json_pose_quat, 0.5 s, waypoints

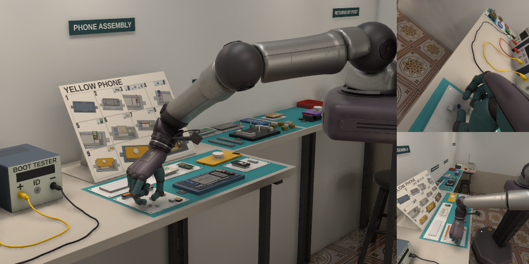R 572 125 7, 0 -1 -100, 44 90 0, 9, tips 17 30 106, 18 64 108, 6 43 74, -10 40 66, -21 39 60. Camera 58 1382 525, 28 -93 -24, -96 -29 0
{"arm": {"position": [0.572, 0.125, 0.007], "rotation": [0.002, 0.225, 0.974, -0.003], "gripper": 0.009, "thumb": [0.017, 0.030, 0.106], "index": [0.018, 0.064, 0.108], "middle": [0.006, 0.043, 0.074], "ring": [-0.010, 0.040, 0.066], "little": [-0.021, 0.039, 0.060]}}

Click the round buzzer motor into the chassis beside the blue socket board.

{"arm": {"position": [0.572, 0.127, -0.003], "gripper": 0.010, "index": [0.018, 0.064, 0.107], "little": [-0.022, 0.039, 0.060]}}
